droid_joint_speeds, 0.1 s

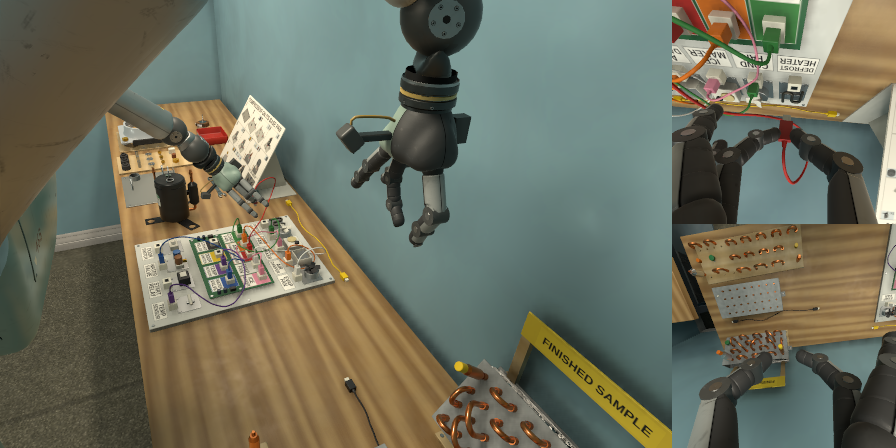R joints 141 20 -127 94 -72 46 65, 539 -144 523, 0 0 -100, 0 100 0, 27, tips 0 -23 145, 23 103 129, 0 21 147, -23 103 129. L joints 41 85 -83 75 -7 9 1, 519 674 136, 65 1 -76, -4 100 -3, 8, tips 0 15 143, 23 -75 146, 0 -11 144, -23 -76 146. Torso joints 926. Base. Camera 268 -537 807, 34 78 -53, 92 -38 5

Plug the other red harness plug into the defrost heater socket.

[0.00, 0.01, 0.00, 0.02, 0.00, -0.01, 0.01, 0.79, 0.000, 0.000, 0.000, 0.000, 0.000, 0.000, 0.000, 0.000, 0.000, 0.000, 0.000, 0.000, 0.63, -0.32, -1.03, -0.47, 0.39, 0.16, 0.23, 1.00, 0.000, 0.000, 0.000, 0.000, -0.016, -0.003, 0.000, 0.000, 0.000, 0.000, -0.014, -0.007, 0.002, 0.000, 0.000, 0.00]
